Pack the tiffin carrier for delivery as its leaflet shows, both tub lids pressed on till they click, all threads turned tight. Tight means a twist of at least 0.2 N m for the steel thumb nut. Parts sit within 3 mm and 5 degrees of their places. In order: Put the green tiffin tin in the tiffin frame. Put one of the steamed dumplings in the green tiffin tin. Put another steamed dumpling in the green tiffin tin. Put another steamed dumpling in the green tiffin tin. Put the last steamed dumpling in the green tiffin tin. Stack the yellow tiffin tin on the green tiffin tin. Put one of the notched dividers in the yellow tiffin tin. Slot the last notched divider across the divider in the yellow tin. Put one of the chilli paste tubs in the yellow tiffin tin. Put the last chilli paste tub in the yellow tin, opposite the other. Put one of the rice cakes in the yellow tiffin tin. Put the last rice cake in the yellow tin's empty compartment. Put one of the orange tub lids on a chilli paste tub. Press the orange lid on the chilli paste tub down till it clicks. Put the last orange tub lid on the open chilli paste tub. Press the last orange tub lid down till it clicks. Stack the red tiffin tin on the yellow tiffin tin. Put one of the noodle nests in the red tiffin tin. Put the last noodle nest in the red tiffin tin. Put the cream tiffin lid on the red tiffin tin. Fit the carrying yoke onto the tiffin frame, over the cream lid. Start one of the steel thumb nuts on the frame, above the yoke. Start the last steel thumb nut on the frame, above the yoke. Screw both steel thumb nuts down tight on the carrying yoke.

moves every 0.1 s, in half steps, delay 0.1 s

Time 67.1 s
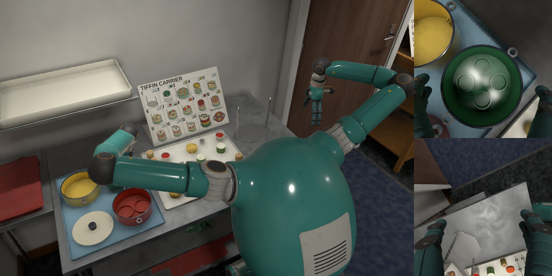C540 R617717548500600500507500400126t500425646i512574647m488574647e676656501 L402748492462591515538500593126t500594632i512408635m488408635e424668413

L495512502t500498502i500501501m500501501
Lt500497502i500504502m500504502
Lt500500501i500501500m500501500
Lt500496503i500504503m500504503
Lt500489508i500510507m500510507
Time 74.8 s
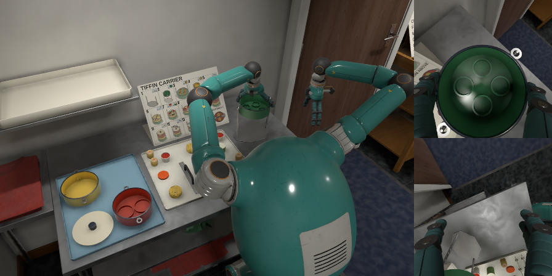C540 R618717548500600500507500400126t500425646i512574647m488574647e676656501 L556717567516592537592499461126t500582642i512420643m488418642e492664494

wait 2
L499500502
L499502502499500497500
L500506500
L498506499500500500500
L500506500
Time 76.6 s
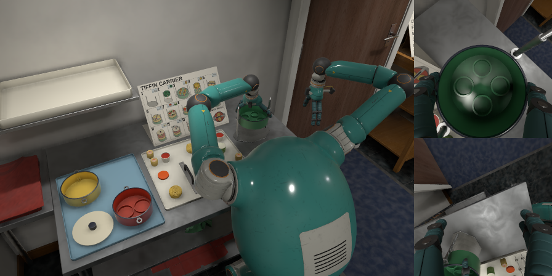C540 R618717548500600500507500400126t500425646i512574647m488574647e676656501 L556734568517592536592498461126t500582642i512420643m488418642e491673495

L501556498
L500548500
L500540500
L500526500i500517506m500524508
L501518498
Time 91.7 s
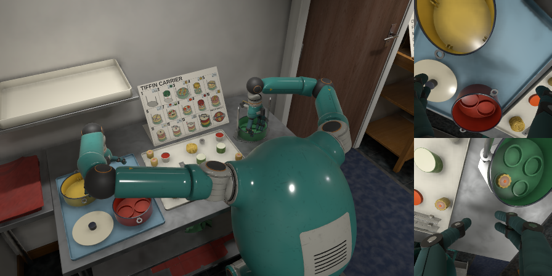C540 R554734536510599497562496579041t500470645i512529647m488529647e623686544 L399737465500600500555500584126t500595631i512405633m488405634e427665397

R458512450499436496500e437486504
R459514452498436495500t500498500i500502500m500502500
R460518457498438495500
R459522460496438494500t500498500i500502500m500502500e436490495
R462526464496438492500t500499500i500501500e439486492
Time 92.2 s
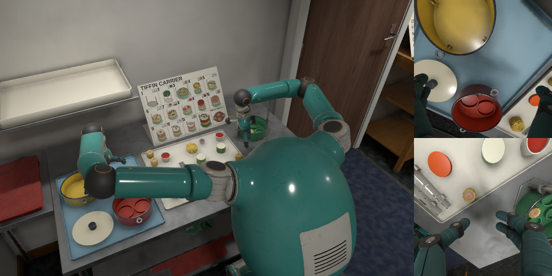C540 R542738523515599503504496600046t500468645i512531647m488531647e605684545 L399737465500600500555500584126t500595631i512405633m488405634e427665397

R467528467496440492500
R476526473496450494500
R486522478498464495500
R493512489499480497500
R499504497500494500500
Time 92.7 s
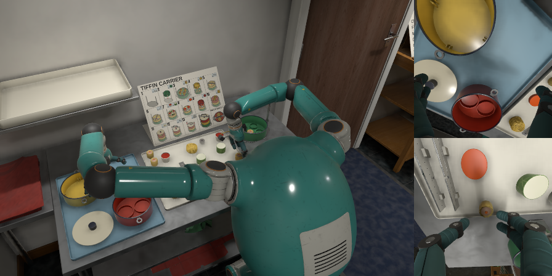C540 R535745516520598508459500591047t500467645i512532647m488532647e591685543 L399737465500600500555500584126t500595631i512405633m488405634e427664397

R500500500
hold
hold
R499510504t500502500i500498500m500498500
R497522508t500504499i500497499m500496499
R497528508t500501500i500499500m500499500
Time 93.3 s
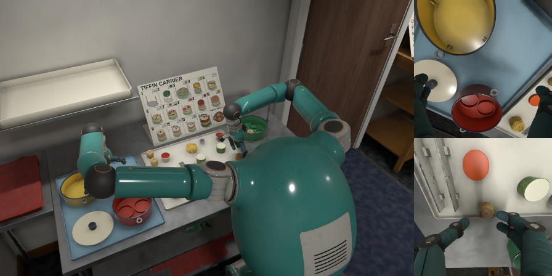C540 R534746516519598509459500591047t500467645i512531647m488532647e591686543 L399737465500600500555500584126t500595631i512405633m488405634e427664397

R498528506t500504499i500497499m500497499
R499526502t500502500i500497500m500497500
R500524500499498502500i500499500m500498500
R500514500t500503500i500498500m500497500
Rt500500501i500500501m500500501
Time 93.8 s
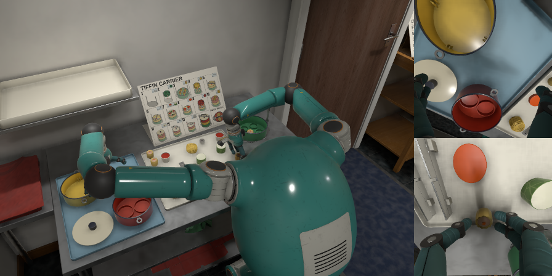C540 R534753518519598508458500591039t500472645i512528646m488528646e591690543 L399737465500600500555500584126t500595631i512405633m488405634e427664397

Rt500503500i500497500m500497500
Rt500506500i500494500m500494500
Rt500506500m500495500
Rt500503499i500497499m500497499
Rt500502500i500498500m500497500
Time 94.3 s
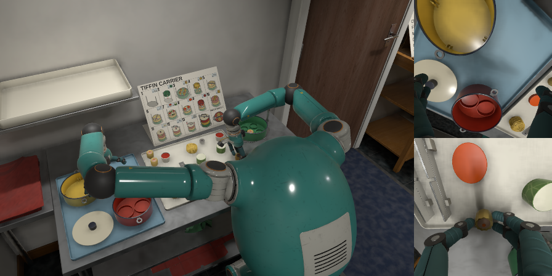C540 R534754518519598509458500591028t500477645i512523646m488523647e591690543 L399737465500600500555500584126t500595631i512405633m488405634e427664397

Rt500499500i500496500m500499500
Rm500500501
Ri500496500m500501500
Rt500502500i500501500m500498500
Rt500504499i500500499m500497499
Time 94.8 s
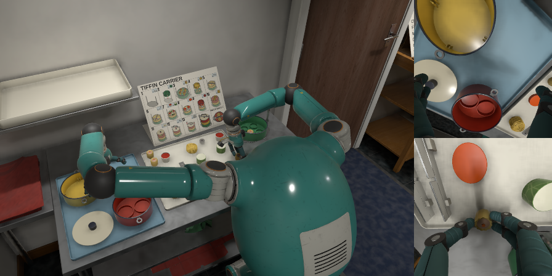C540 R534754518519598509458500591027t500476645i512519646m488522647e591690543 L399737465500600500555500584126t500595631i512405633m488405634e427664397

hold
Ri500498499m500497499
Ri500498500
hold
hold
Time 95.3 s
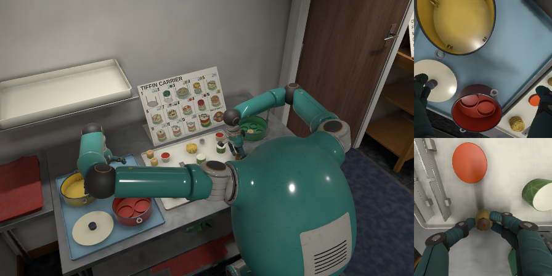C540 R534754518519598509458500591025t500478645i512520646m488521646e591690543 L399737465500600500555500584126t500595631i512405633m488405634e427664397

R501482503500502500500
R504466508500504500500
R517460523500508500500
R531458538498514499500
R547452554498520499500i500498500
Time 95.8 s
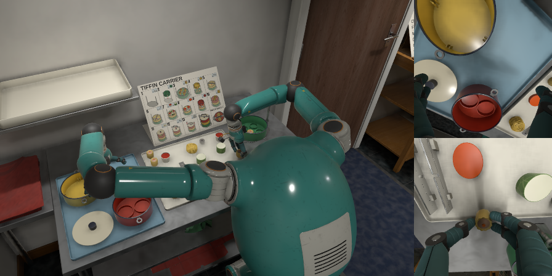C540 R536748520519598508461500592025t500478645i512520646m488521646e594687544 L399737465500600500555500584126t500595631i512405633m488405634e427664397

R560446565498526499500
R570448568500528500500
R571452571500528500500t500503499
R566466578501530498500i500498499
R556480589501534498500e558478492
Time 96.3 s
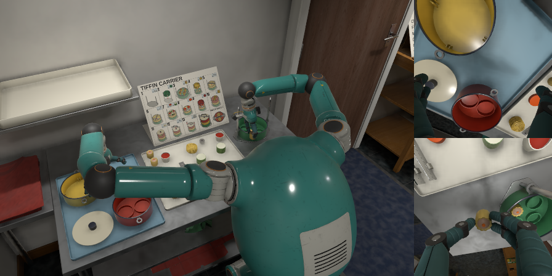C540 R553734537519598502484501599024t500478645i512519646m488521646e616679545 L399737465500600500555500584126t500595631i512405633m488405634e427664397

R543500597501536498500e538492494
R528520596503534497500
R516546577503526497500m500497499
R507562549503516499500t500503500
R503558522502508501500
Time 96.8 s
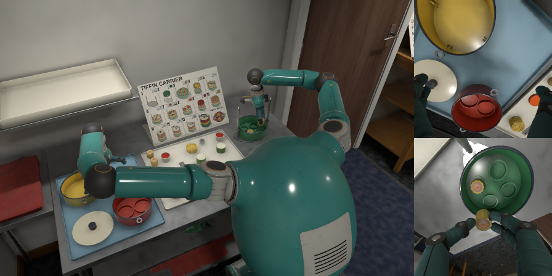C540 R564736561521598496515501599024t500478645i512519646m488521646e624679544 L399737465500600500555500584126t500595631i512405633m488405634e427664397

R500546506m500498500
R500524500i500497500
R500508500t500504499m500497500
Ri500497499
hold
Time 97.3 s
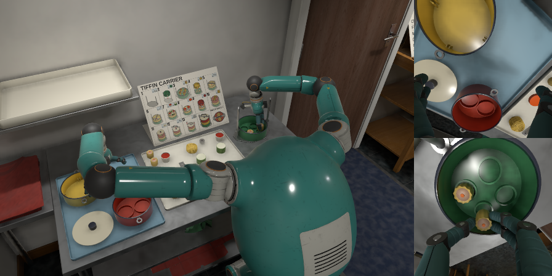C540 R565746564520598496518500598023t500479645i512519647m488520647e624684544 L399737465500600500555500584126t500595631i512405633m488405634e427664397

hold
hold
hold
R500512500
R498522499
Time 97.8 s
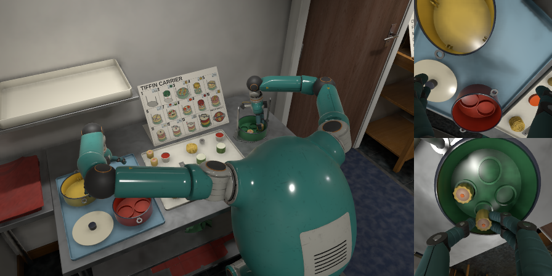C540 R565746564520598496518500598023t500479645i512518646m488520647e624684544 L399737465500600500555500584126t500595631i512405633m488405634e427664397

R498526499
R500522500
R500512500
R500504500t500503499
Rt500501500i500499500m500499500
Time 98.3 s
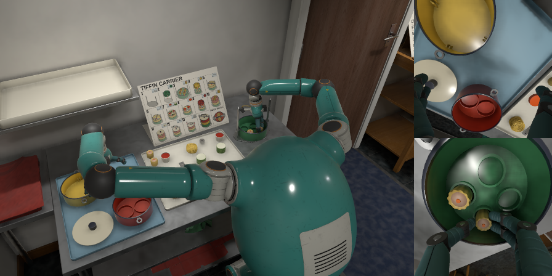C540 R565751564520598496518500598023t500479645i512518646m488520647e624686544 L399737465500600500555500584126t500595631i512405633m488405634e427664397

Rt500499500i500501500m500501500
Rt500498500i500503500m500502500
Rt500496500i500504500m500504500
Rt500496500i500504500m500504500
Ri500503500
Ri500502500
Ri500502500
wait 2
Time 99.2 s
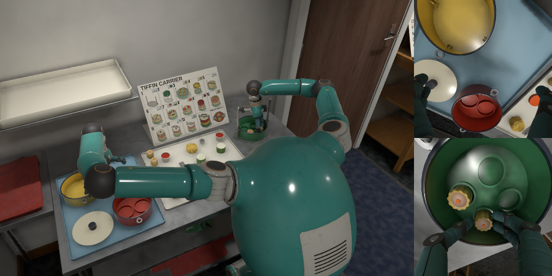C540 R565752564520598496518500598033t500474645i512524646m488525647e624687544 L399737465500600500555500584126t500595631i512405633m488405634e427664397

R500476500
R501454498t500499500i500501500m500501499
R499450489501500503500
R501454479501500504500t500497500i500503500m500503500
R501442460501500509500
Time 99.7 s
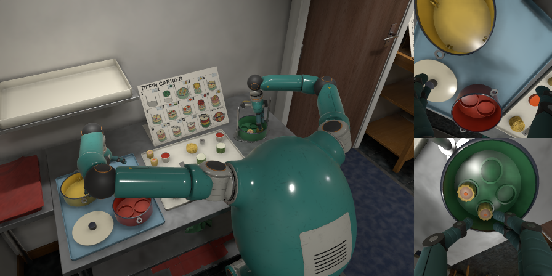C540 R565743562519598497518500598035t500473645i512525646m488526646e625683544 L399737465500600500555500584126t500595631i512405633m488405634e427664397

R501432443502500513500t500496500i500504500m500504500
R498424432501502515500m500503500e534458488
R494422424500502513500t500496500i500504500m500504500
R488426418499500508500
R482432416500500506500t500496500i500504500m500504500
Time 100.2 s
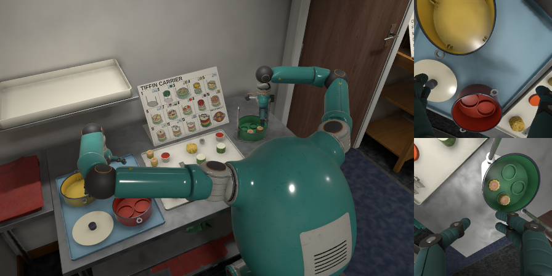C540 R563723545507600499519499598045t500468645i512531646m488530646e633673541 L399737465500600500555500584126t500595631i512405633m488405634e427665397

R477438414499502502500
R475440413498502499500t500496500i500504500m500504500
R473440412497502501500
R473440412t500496500i500504500m500504500e453454496 Le498500499
R475444418499500504500
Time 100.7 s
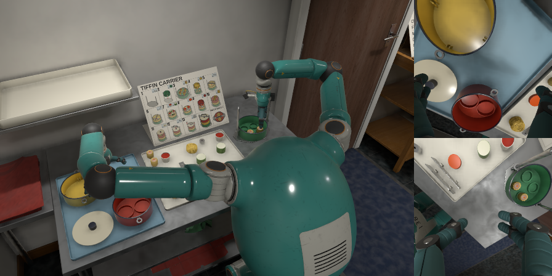C540 R556706520504600499520500598054t500463645i512535646m488535646e625664541 L399737466500600500555500584126t500595631i512405633m488405634e427665397

R482446424501500504500
R488458443501502504500
R492472461499502504500m500501500
R495488479
hold
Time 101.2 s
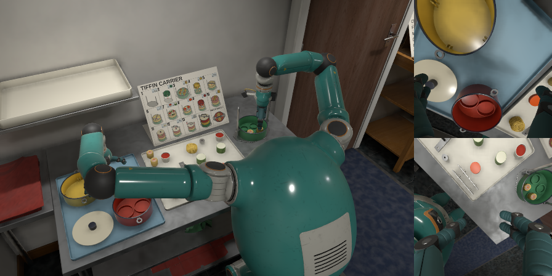C540 R552694504500600500521500598059t500461645i512537646m488537646e615654539 L399737465500600500555500584126t500595631i512405633m488405634e427665397

hold
hold
B500502503
B501508510
B501517520
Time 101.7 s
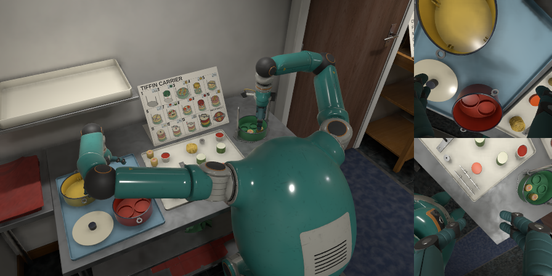C540 R551695504500600500520500598059t500461645i512537646m488538646e614654539 L398736464500600500554500584126t500595631i512405633m488405634e427665396

B502524529
B502528535
B502529536
B502527534
B502522528
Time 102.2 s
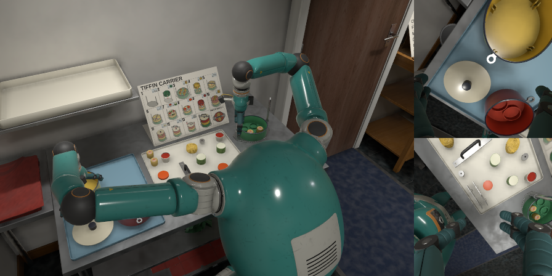C540 R527695496501600500508500600059t500461645i512537646m488538646e589654539 L381737439500600500544500590126t500595631i512405633m488405634e419665377

B501515520
B500507509
hold
hold
hold
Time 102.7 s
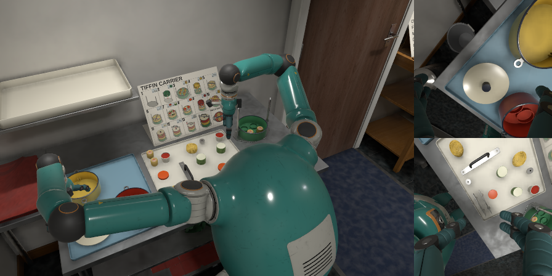C540 R519694492501600500503500600059t500461645i512537646m488538646e575654538 L375737428500600500539500592126t500595631i512405633m488405634e415665365

hold
hold
hold
hold
R473516510501502503500
R443534518502506505500t500501500i500499500m500499500
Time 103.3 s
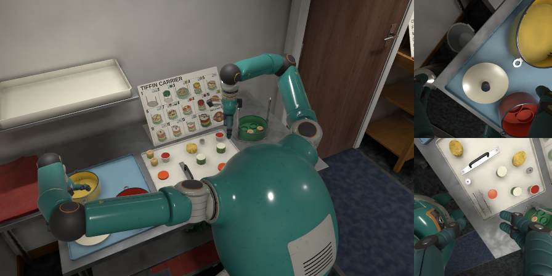C540 R519695492500600500503500600059t500461645i512537646m488538646e575654538 L376737428500600500539500592126t500595631i512405633m488405634e415665365

R419546525502508507500
R407552529502508511500
R405558531502510511500t500504500i500497500m500497500
R402558532504510512500t500502500i500499500m500498500e449528493
R402556532504510512500t500503500i500497500m500497500
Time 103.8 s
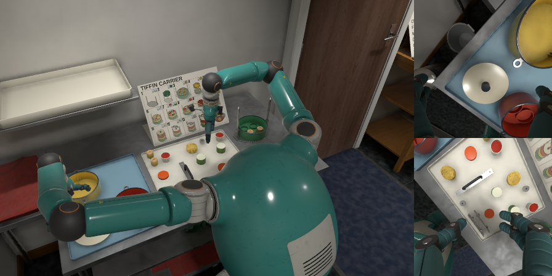C540 R497707500494600502511499599057t500463645i512536646m488537646e563662538 L375737428500600500539500592126t500595631i512405633m488405634e415665365

R400556531502510513500t500501500i500500501m500499500
R400558531502512513500i500499500
R400558531504512514500t500501500
R400558531504510514500i500499500m500499500
R400556531502510513500
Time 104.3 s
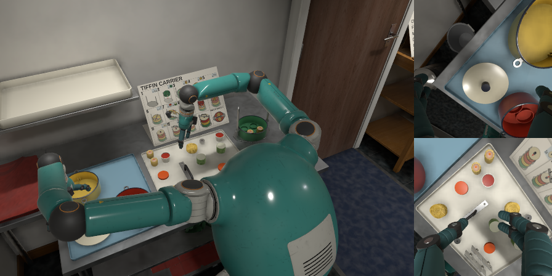C540 R470723510484599506521498598052t500465646i512534646m488535646e548672535 L375737428500600500539500592126t500595631i512405633m488405634e415665365

R400556533502512513500t500504500i500497500m500497500
R400556533502512513500t500501500i500498500m500498500
R405556531502510511500t500503500i500497500m500497500
R410550528502508511500t500499500i500499500m500499500
R429538522501508509500
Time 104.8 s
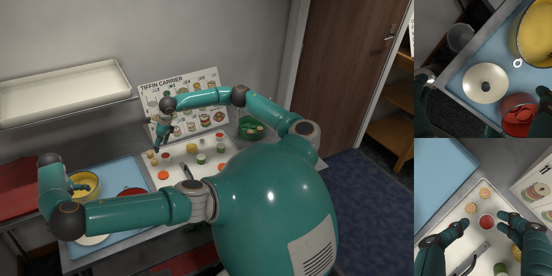C540 R443739519476597509531499595048t500467646i512532647m488532647e531683525 L375737428500600500539500592126t500595631i512405633m488405634e415665365

R452526515502506507500t500499500i500501500m500501500
R476512509
R492504504
hold
hold
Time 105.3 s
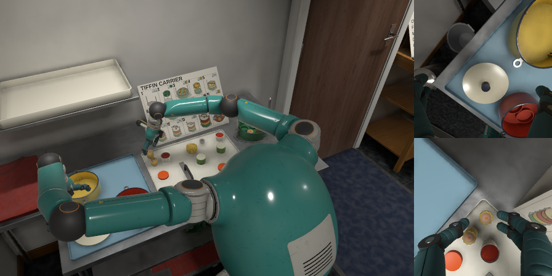C540 R432745523472595511535500594048t500467646i512532647m488532647e523687517 L375737428500600500539500592126t500595631i512405633m488405634e415665365

hold
R499510504499500502500t500502500i500498500m500499500
R497522508t500504499i500497499m500497499
R497526508t500501500i500499500m500499500
R498526506t500504500i500497500m500497500
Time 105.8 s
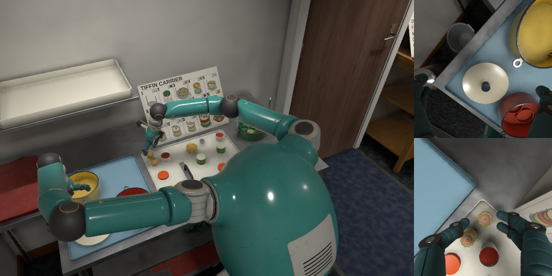C540 R432748524471595511535500594046t500468645i512531646m488532646e524689518 L375737428500600500539500592126t500595631i512405633m488405634e415665365

R499526502
R500524500499500502500i500496500m500496500
R500514500t500503500i500498500m500498500
Rt500501500i500498500m500498500
Rt500503500i500498500
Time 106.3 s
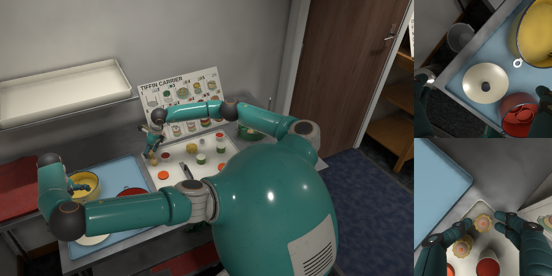C540 R432754525470595510535501594038t500473645i512527646m488528646e524692517 L375737428500600500539500592126t500595631i512405633m488405634e415665365

Rt500503500i500497500m500497500
Rt500510500i500490500m500489500
Rt500505500i500490500m500489500
Rt500505500i500495500m500496500
Rt500502499i500500499m500499499
Rt500506498i500499499m500497499
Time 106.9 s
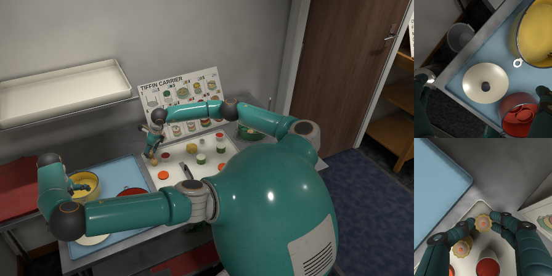C540 R432754525470595510535501594025t500478646i512520647m488521647e524692517 L375737428500600500539500592126t500595631i512405633m488405634e415665365

Ri500498499
Rm500496499
hold
Ri500497499
hold
R500498500
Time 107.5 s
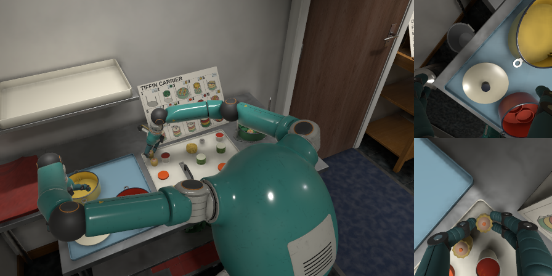C540 R432754525470595510535501594023t500480645i512520646m488522647e524692517 L375737428500600500539500592126t500595631i512405633m488405634e415665365

R502484501
R509468505
R529462514500502500500
R553464525
R575462534498502499500
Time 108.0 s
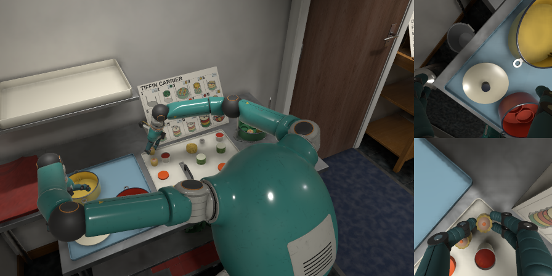C540 R435748526470595511535500594023t500480645i512520646m488521647e527689521 L375737428500600500539500592126t500595631i512405633m488405634e415665365

R589458541
R594456545499502497500
R598458548501504498500
R595460550
R597464550498502499500
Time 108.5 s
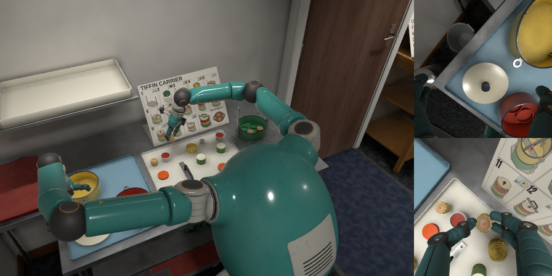C540 R459737537470595512538500593023t500480645i512520646m488521647e550682537 L375737428500600500539500592126t500595631i512405633m488405634e415665365

R598468553499502497500
R598472555
R598476555499502497500
R596478554e597480506
R598474555500502500500
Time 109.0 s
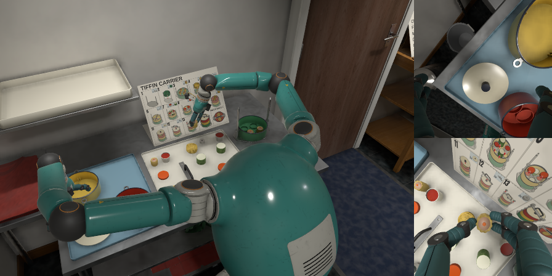C540 R486728551471595512539500592023t500481645i512520646m488521647e578677544 L375737428500600500539500592126t500595631i512405633m488405634e415665365

R597470550501502498500
R598462546
R596456539501502498500
R596450535
R595448531
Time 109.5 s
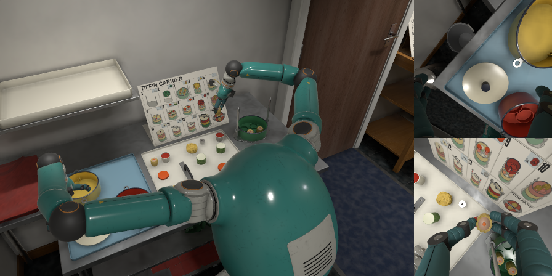C540 R514719564472595513541500591023t500481645i512520646m488521647e603671541 L375737428500600500539500592126t500595631i512405633m488405634e415665365

R593460526500502500500
R592480521
R580518515498502499500
R562556511
R542586508e534504480
